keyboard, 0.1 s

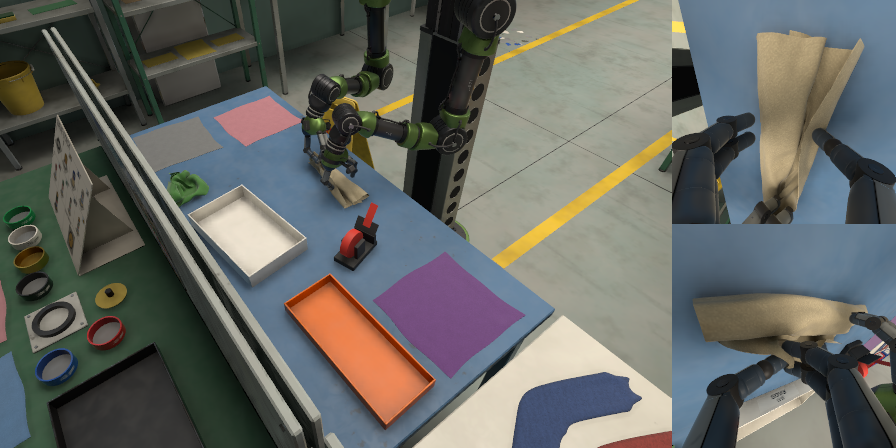R -90 887 1163, 10 78 -62, 82 -41 -39, 0, tips 0 -4 141, 12 6 144, -12 6 144. L -13 902 1075, 15 96 23, -78 26 -57, 62, tips 0 40 146, 12 -40 147, -12 -39 147. Base. Camera 944, -2 72 69, 100 3 0

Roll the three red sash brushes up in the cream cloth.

L> a3 w1 i1 x6 thumb 0 -4 -1 index 0 4 -1 middle 0 3 -1
